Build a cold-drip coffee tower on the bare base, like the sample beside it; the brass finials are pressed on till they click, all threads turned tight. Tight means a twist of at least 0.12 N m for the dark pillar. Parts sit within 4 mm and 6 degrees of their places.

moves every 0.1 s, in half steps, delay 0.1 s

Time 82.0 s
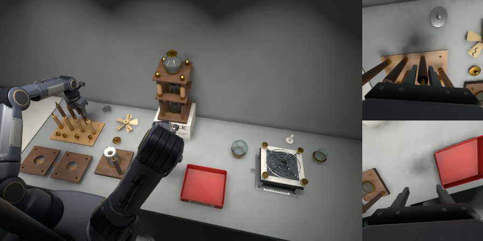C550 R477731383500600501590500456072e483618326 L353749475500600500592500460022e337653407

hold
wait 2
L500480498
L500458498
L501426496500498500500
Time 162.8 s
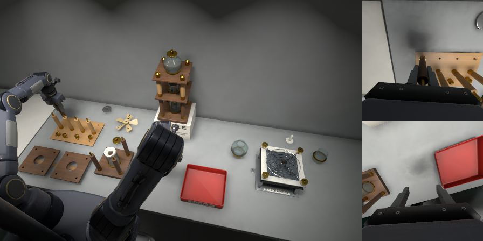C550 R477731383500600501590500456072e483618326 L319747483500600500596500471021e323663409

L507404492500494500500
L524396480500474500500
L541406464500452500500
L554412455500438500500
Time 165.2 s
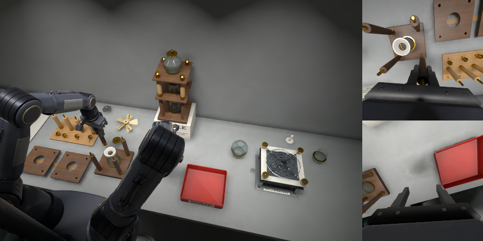C550 R478731383500600501590500456072e483618326 L395731424499600500408499540021e379621366

L502500498e506502499
L498498498500500500500e500500502
hold
hold
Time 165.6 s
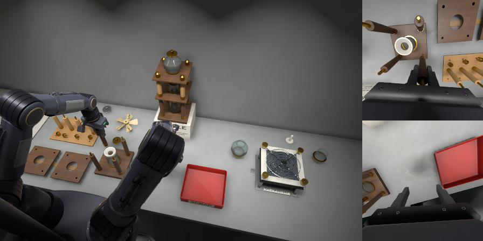C550 R478731383500600501590500456072e483618326 L396732423499600500407499538021e381622365

hold
hold
hold
L498500498
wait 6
L498514498e515510503
L498532498e530522506
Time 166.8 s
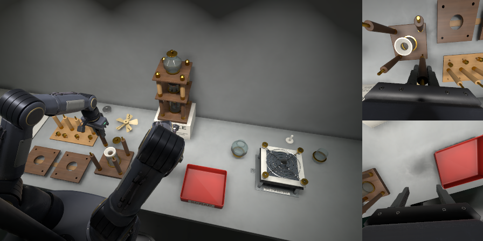C550 R478731383500600501590500456072e483618327 L396732423499600500407499538021e381622366

L498548498e543532509
L496550499e545538508
L496540499e536532506
L498526498e524522505
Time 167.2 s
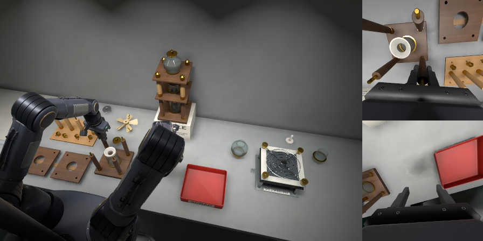C550 R478731383500600501590500456072e483618327 L395741423499600500407499538021e389628367

L500514498e517514502
L498510498e513512501
Le508508500
hold
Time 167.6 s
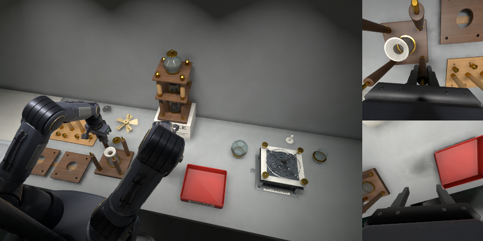C550 R478731383500600501590500456072e483618327 L395745423499600500407499538021e393631368

hold
hold
L498500498500546500500
L498500498500590500500
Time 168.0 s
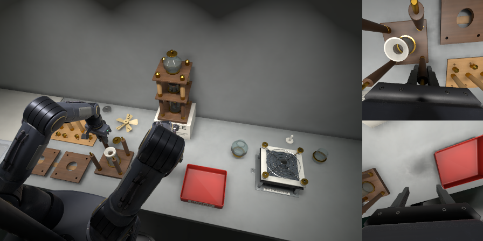C550 R478731383500600501590500456072e483618326 L395745423500600500408500540021e393632368

L498500498500612500500
L498500498500616500500
L498500498500616500500
L498500498500614500500
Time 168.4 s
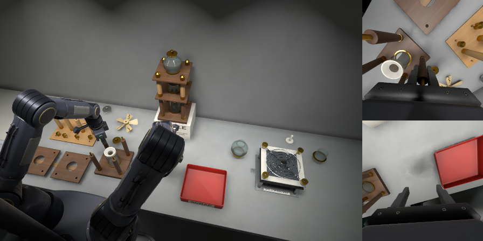C550 R478731383500600501590500456072e483618327 L395745423500600500464500593021e385628372

L498500498500616500500
L498500498500614500500
L498500498498614502500
L498500498498616502500
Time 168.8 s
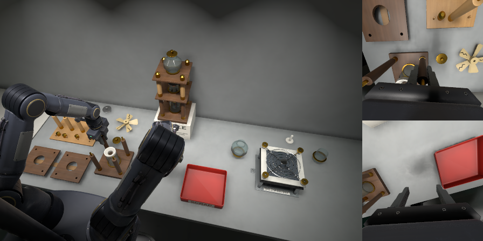C550 R478731383500600501590500456072e483618327 L395745423500600500543500590021e376626377

L497500497498616500500
L497500497498616500500
L497500497498614500500
L497500497498614500500
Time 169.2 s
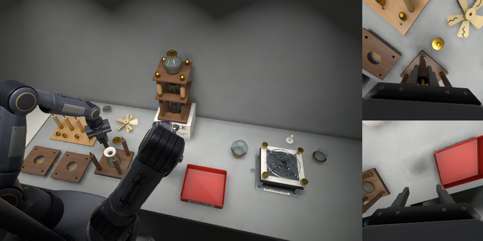C550 R478731383500600501590500456072e483618326 L395746423500600501595500530021e368626382

L497500497498616502500
L497500497498614502500
L497500497498612502500
L497500497498614502500
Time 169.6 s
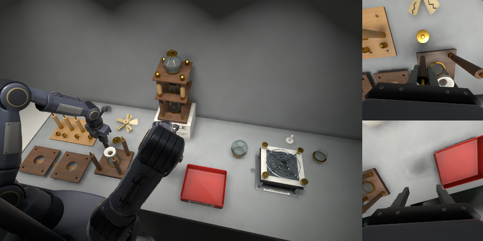C550 R478731383500600501590500456072e483618326 L396746423500600501587500450021e360627386

L497500497498614502500
L497500497498614502500
L497500497498616502500
L497500497498614502500
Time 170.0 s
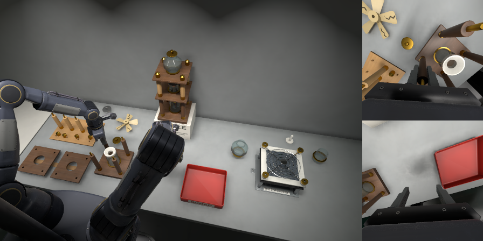C550 R478731383500600501590500456072e483618326 L396746423500600500523500403021e352630391

L498500498500614502500
L498500498500614502500
L498500498500614502500
L498500498500616502500
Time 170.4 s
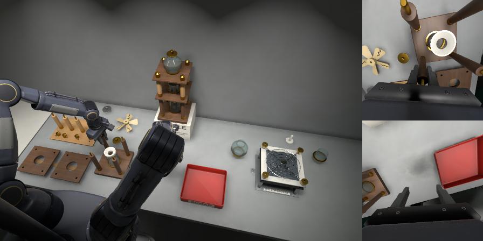C550 R477731383500600501590500456072e483618326 L396746423500600500446500416021e346633395

L498500498500616502500
L498500498500616502500
L498500498500614502500
L498500498500616502500
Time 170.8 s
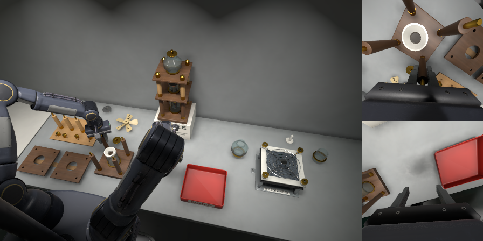C550 R477731383500600501590500456072e483618326 L395746423500600500402500483021e340638398

L498500498498616502500
L498500498498606500510
L498500498500570500509
hold
